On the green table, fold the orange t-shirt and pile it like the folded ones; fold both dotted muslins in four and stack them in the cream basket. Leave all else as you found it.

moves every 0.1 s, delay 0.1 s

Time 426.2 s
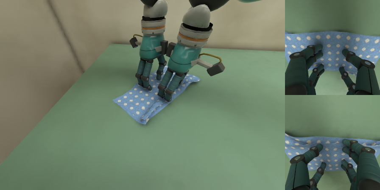C545 R523554312494600505434500425048t500467645i512532646m488533646e591477275 L509554325506600494566500575048t500533645i512468646m488468646e440476298 E507546

Rt500505500 Lt500495500i500504500
Rt500505500i500496500m500495500 L500502500t500495500i500504500m500505500
R501502501t500505500i500496500 Lt500495500i500504500
Rt500505500i500496500m500496500 Lt500495500i500504501m500504500
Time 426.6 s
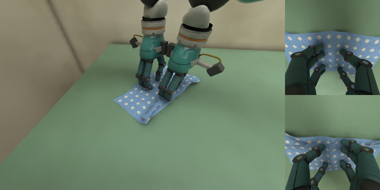C545 R523554312494600505434500425037t500473645i512528646m488527646e591477276 L509554325506600494566500575037t500526645i512471646m488474646e440476298 E507546

Rt500505500m500496500 Lt500495500i500504501m500504500
Rt500505500i500496501m500496500 Lt500495500i500504501m500504500
Rt500505500m500496500 Lt500495500i500505500m500504500
Rt500505500i500496500m500496500 Lt500495500m500504500
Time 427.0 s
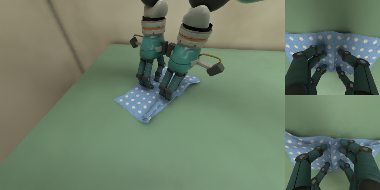C545 R523554312494600505434500425029t500478645i512526646m488523646e591477276 L509554325506600494566500575028t500521645i512473646m488478646e441476298 E507546

Rt500505500i500496500m500496500 Lt500495500i500505500m500504500
Rt500505500i500496500m500496500 Lt500495500m500504500
Rt500505500i500496500m500496500 Lt500495500i500504500m500504500
Rt500505500i500496501m500496500 Lt500495500i500504501m500504500
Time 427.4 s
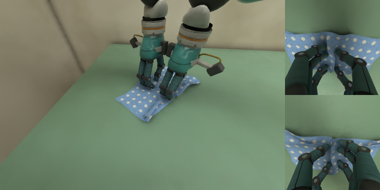C545 R523554312494600505434500425018t500485645i512521646m488518646e591477276 L509554325506600494566500575017t500514645i512478646m488483646e441476298 E507546

Rt500505500m500496500 Lt500495500m500504500
Rt500505500i500496501m500496500 Lt500495500i500504501m500505500
Rt500505500i500496500m500495500 Lt500495500i500504500m500505500
Rt500505500i500495500m500495500 Lt500495500i500505500m500505500
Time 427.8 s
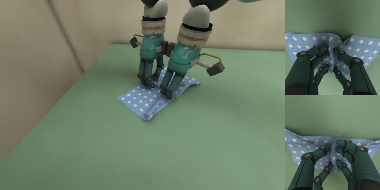C545 R523554312494600505434500425009t500490646i512518646m488514647e591477276 L509554325506600494566500575007t500509646i512482646m488488647e441476298 E507546

Rt500506500i500495500m500495500 Lt500495500i500504500m500505500
Rt500501499i500495500m500494499 Lt500495500i500504501m500506500
Ri500494500m500493499 Lt500495499i500504500m500506499
R501503500500500500500i500494499m500493499 Lt500498499i500505500m500507499
Ri500494499m500493499 Li500506500m500503499
Ri500494499m500493499
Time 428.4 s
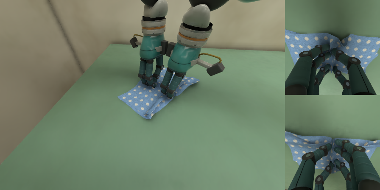C545 R523554312493600505434500425006t500489646i512513647m488510648e592477276 L509554325506600494566500575001t500507646i512487647m488491648e440476298 E507546

Ri500494500m500498499 Li500501500m500503499
Rt500502500i500494500 Lt500494498i500503499m500506498
Rt500502499i500498499m500496499 Lt500491496i500505498m500509497
Rt500506498i500496498m500493498 Lt500490495i500507497m500509496
Rt500509496i500493497m500491497
Rt500510496m500491496
hold
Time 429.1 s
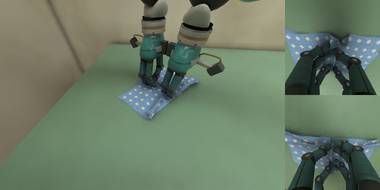C545 R523554312493600505434500424002t500490645i512511647m488508647e592477276 L510554325507600494566500575000t500506646i512487647m488491647e440476298 E507546

hold
hold
Rt500513494i500489495m500488495 L500502501t500486493i500510496m500512495
R501502500t500517491i500486494m500484493 L500501501t500482490i500513495m500516493
Rt500517491i500486494 Lt500481490i500514495
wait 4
R502500501 L500499500
R502497501 L500496500
R501494500 L500492501
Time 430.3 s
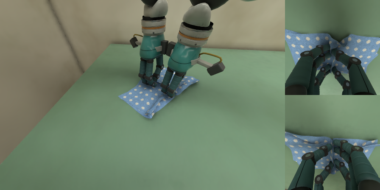C545 R523553312493600505434500425000t500491645i512509646m488508647e592477276 L509553324506600494566500575000t500505646i512488647m488491647e440476298 E507546

R500491500 L500490501
R500489500 L500489500
R500490500 L499490500
R500490500 L499490500
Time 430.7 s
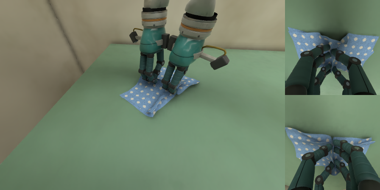C545 R523549312494600506434500425000t500491645i512509646m488508647e592474276 L510549325507600495566500575000t500505646i512488647m488491647e439473298 E507546

R500490500 L500490500
R500489500 L500490500
R500490499 L500490500
R500492499 L500492500
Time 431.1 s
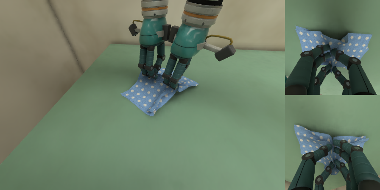C545 R523544312494600506434500425000t500491645i512509646m488508647e593472276 L509544325507600495566500575000t500505646i512488647m488491647e439471299 E507546

R500494500 L500494500
hold
hold
hold
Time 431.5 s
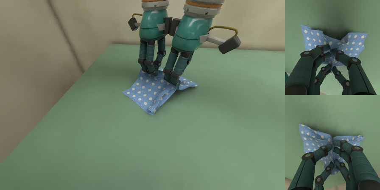C545 R523542312494600505434500425000t500491645i512509646m488508647e593471276 L510542325507600495566500575000t500505646i512488647m488491647e439470299 E507546

hold
R500499500 L500499500
R500497500 L500497500
R500494500e501493501 L500495500
R500494500 L500494500
R500493500 L500492500
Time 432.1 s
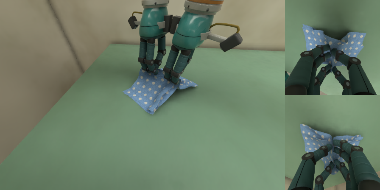C545 R523540312494600506434500425000t500491645i512509646m488508647e593469276 L510540325507600495566500575000t500505646i512488647m488491647e438469299 E507546

R500491500 L500491500
R500489500 L500490500
R500489500 L500489500
R500487500 L500487500
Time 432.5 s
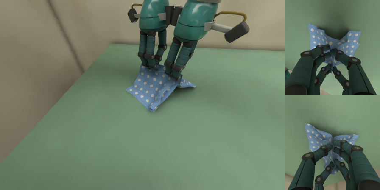C545 R523536312494600506434500425000t500491645i512509646m488508647e593467276 L510537325507600495566500575000t500505645i512487647m488491647e438467299 E507546

R500486500 L500486500
R501486500 L500486500
R501487500 L500487500
R500487500 L500486500
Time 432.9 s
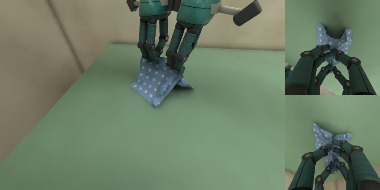C545 R524530312494600506434500425000t500491645i512509646m488508647e594463276 L510530325507600495566500575000t500505645i512487647m488491647e437463300 E507546

R499486500 L499486500
R500486500 L499487500
R500487500 L500487500
R500487500 L500487500
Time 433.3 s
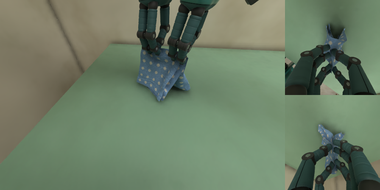C545 R523524312494600505434500424000t500491645i512509646m488508647e594460276 L509524324507600495566500575000t500505645i512487647m488491647e437460300 E507546

R500487500 L500487500
R500487500 L500487500
R501488501 L500487501
R501487503501498499500 L500487502501498500500
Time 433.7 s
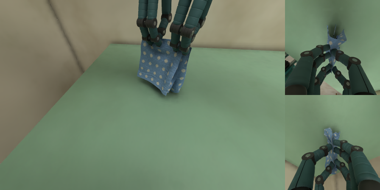C545 R523518312494600505434500424000t500491645i512509646m488508647e594457276 L510518324507600495566500575000t500505645i512487647m488491647e437457300 E507546

R501487504502496499500 L499487503502496499500
R501486507503494498500 L499487504503494498500
R502486509503493497500 L499487505503492497500
R502486511504492497500 L499486506504491497500
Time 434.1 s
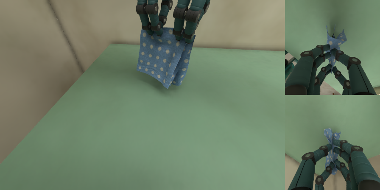C545 R524513314495600508439503421000t500491645i512509646m488508647e594454276 L509513326508600498561497579000t500505645i512488647m488491647e435454299 E507546

R502487512505491497500 L499487507505490497500
R503488513506490496500 L499488508506490496500
R503489514506490496500 L499489508506490496500e491490498
R502491515506491497500 L499490509506490497500
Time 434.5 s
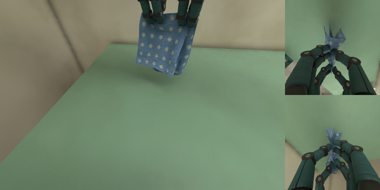C545 R525507320499599515450512414000t500491645i512509646m488508647e592451277 L509507329513599507549488586000t500505645i512488647m488491647e432451299 E507546

R502492515507491497500 L500492510506491497500
R502493514507493497500 L500494510506492497500
R502495514507494497500 L500495510506493497500
R502496514506495498500 L500496511506494498500
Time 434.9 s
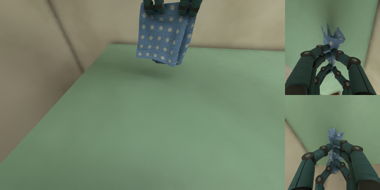C545 R526503327501597525463524410000t500491645i512509646m488508647e591448277 L509503334517597519534476591000t500505645i512488647m488491647e429448298 E507546

R502497515506495498500 L500497512506495498500
R502497515507496498500 L501497512507495498500
R501498516507496498500 L500498513507495498500
R501498517507496498500 L500498514507496498500
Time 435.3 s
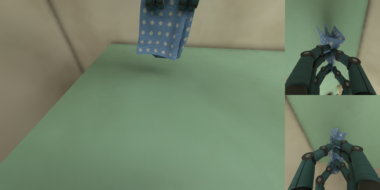C545 R527502334502594535471534411000t500491645i512509646m488508647e591448277 L509502339518594530526466590000t500505645i512488647m488491647e428447298 E507546

R501498517507496498500 L500498515507496498500
R501497518507496498500 L500498515507495498500
R501498519507496498500 L500498516507495498500
R501498520508496498500 L500498517508496498500
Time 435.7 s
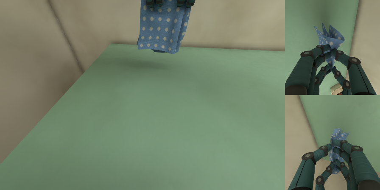C545 R527501341503590543476542413000t500491645i512509646m488508647e590448277 L509501345518590539520458588000t500505645i512488647m488491647e428447298 E507546

R501499520508497499500 L500499518508496498500
R501499521508497499500 L500499519508496499500
R501499521508497499500e497500501 L500499520508497499500
R501499521508497498500 L500499520508497498500
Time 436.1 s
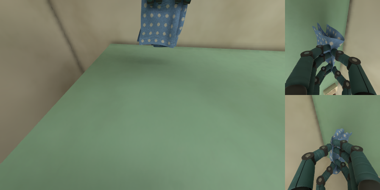C545 R527500350502585553482553417000t500491645i512509646m488508647e589449278 L509500353517585550513447584000t500505645i512488647m488491647e429448298 E507546

R501499522508498498500 L500500520508497498500
R500501521508498499500 L500501519508498499500
R500500520507498500500 L501500518507498499500
R501499517506499500500 L500499517506498499500
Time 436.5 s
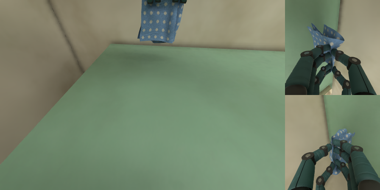C545 R527500360502578563486563423000t500491645i512509646m488508647e587450279 L509500362517578561509437577000t500504645i512488647m488491647e431450298 E507546

R501500515506499499500 L500500515506499499500
R500500513506500499500 L500500512505499499500
R500501511504500499500 L500500510504499499500
R500500508503500500500 L500500509503499500500
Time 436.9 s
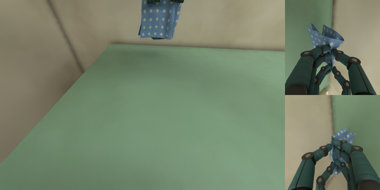C545 R528500367502571570488570429000t500491645i512509646m488508647e585453280 L510499370517571568506431572000t500504645i512488647m488491647e433452299 E507546

R500500506503500500500 L500501506503500500500
L500500503
R500500501
hold
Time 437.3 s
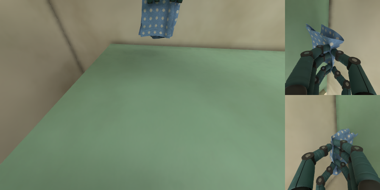C545 R528500370502569572488572431000t500491645i512509646m488508647e584453280 L510500372517569570506428569000t500504645i512488647m488491647e433452299 E507546

L500500500
hold
hold
hold
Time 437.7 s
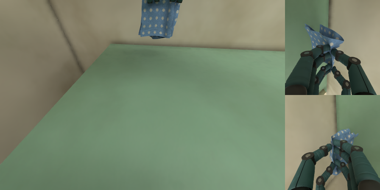C545 R528500370502569572488572431000t500491645i512509646m488508647e585453280 L510499372517569570506428569000t500504645i512488647m488491647e433452299 E507546

hold
hold
hold
hold
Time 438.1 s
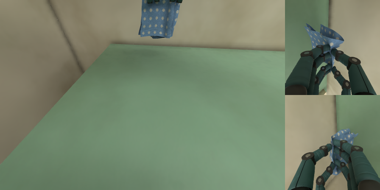C545 R528500370502569572488572431000t500491645i512509646m488508647e585453280 L510500372517569570506428569000t500504645i512488647m488491647e433452299 E507546

hold
hold
hold
hold
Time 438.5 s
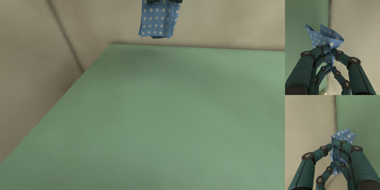C545 R528500370502569572488572431000t500491645i512509646m488508647e585453280 L510500372517569570506428569000t500504645i512488647m488491647e433452299 E507546

hold
B500499500
B500498500
B500496500
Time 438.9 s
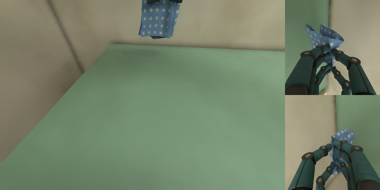C545 R528500370502569572488572431000t500491645i512509646m488508647e585453280 L510500372517569570506428569000t500504645i512488647m488491647e433452299 E507546

B500494500
B500493500
B500491500
B500490500
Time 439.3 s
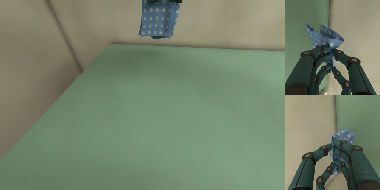C545 R528500370502569572488572431000t500491645i512509646m488508647e585453280 L510500372517569570506428569000t500504645i512488647m488491647e434452299 E507546

B500488500
B500487500
B501486500
B501484500
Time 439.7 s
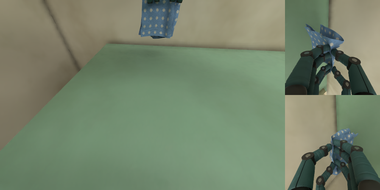C545 R528500370502569572488572431000t500491645i512509646m488508647e585453280 L510499372517569570506428569000t500504645i512488647m488491647e434452299 E507546

B500483500
B500481500
B500480500
B500479500
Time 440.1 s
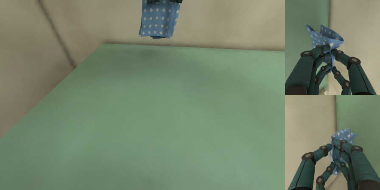C545 R528500370502569572488572431000t500491645i512509646m488508647e585453280 L510500372517569570506428569000t500504645i512488647m488491647e433452299 E507546

B500478500
B501476500
B501475500
B500474500
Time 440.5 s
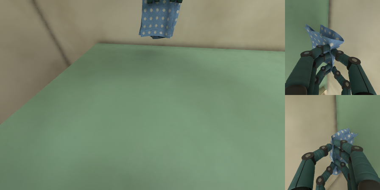C545 R528500370502569572488572431000t500491645i512509646m488508647e585453280 L510499372517569570506428569000t500504645i512488647m488491647e433452299 E507546

B500472500
B501471500
B501471500
B500470500
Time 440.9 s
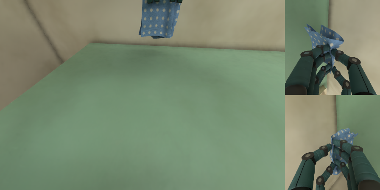C545 R528499370502569572488572431000t500491645i512509646m488508647e586453280 L510499372517569570506428569000t500504645i512488647m488491647e435452299 E507546

B500468500
B500467500
B501466499
B501466499
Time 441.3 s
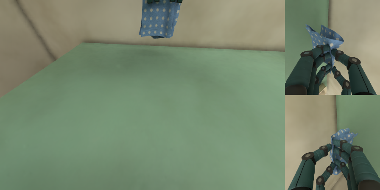C545 R528499370502569572488572431000t500491645i512509646m488508647e585453280 L510499372517569570506428569000t500504645i512488647m488491647e433452299 E507546

B501465500
B500464500
B500464500
B500463500
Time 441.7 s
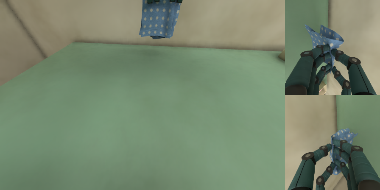C545 R528500370502569572488572431000t500491645i512509646m488508647e585453280 L510500372517569570506428569000t500504645i512488647m488491647e433452299 E507546

B501462500
B501461500
B501461500
B501461500
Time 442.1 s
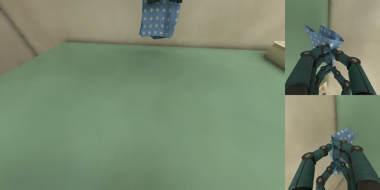C545 R528500370502569572488572431000t500491645i512509646m488508647e585453280 L510500372517569570506428569000t500504645i512488647m488491647e433452299 E507546

B500460500
B500460500
B501460500
B501460500
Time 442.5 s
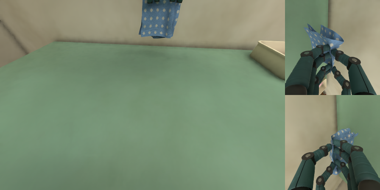C545 R528500370502569572488572431000t500491645i512509646m488508647e585453280 L510500372517569570506428569000t500504645i512488647m488491647e433452299 E507546

R500500501 B501459500
B500459500
B500459500
B501459500
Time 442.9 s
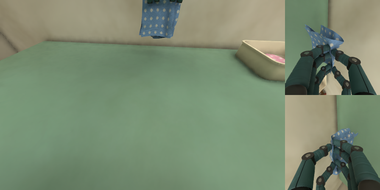C545 R528500370502569572488572431000t500491645i512509646m488508647e585453280 L510500372517569570506428569000t500504645i512488647m488491647e433452299 E507546

B501459500
B501459500
B500459500
B500459500
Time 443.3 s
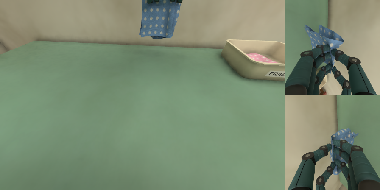C545 R528500370502569572488572431000t500491645i512509646m488508647e584453280 L510500372517569570506428569000t500504645i512488647m488491647e433452299 E507546

B501460499
B501460499
B501460500
B500461500
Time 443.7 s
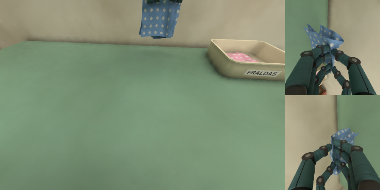C545 R528500370502569572488572431000t500491645i512509646m488508647e587453280 L510500372517569570506428569000t500504645i512488647m488491647e435452299 E507546

B500462500
B501462500
B501462500
B501463500
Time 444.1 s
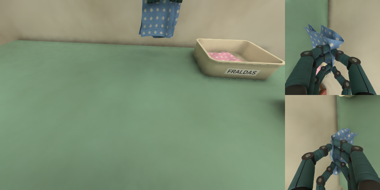C545 R528499370502569572488572431000t500491645i512509646m488508647e585453280 L510499372517569570506428569000t500504645i512488647m488491647e433452299 E507546

B500463500
B500464500
B500465500
B501466500
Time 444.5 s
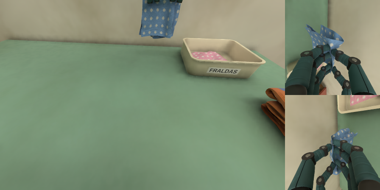C545 R528499370502569572488572431000t500491645i512509646m488508647e584453280 L510500372517569570506428569000t500504645i512488647m488491647e433452299 E507546

B501467500
B501468500
B500469500
B500470500
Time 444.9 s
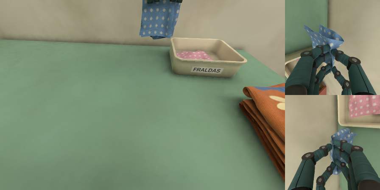C545 R528500370502569572488572431000t500491645i512509646m488508647e584453280 L510500372517569570506428569000t500504645i512488647m488491647e433452299 E507546

B500471500
B501472500
B501473500
B500474500
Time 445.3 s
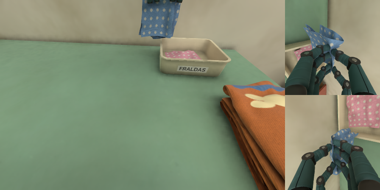C545 R528499370502569572488572431000t500491645i512509646m488508647e584453280 L510499372517569570506428569000t500504645i512488647m488491647e433452299 E507546

B500476500
B500477500
B500478500
B501479500
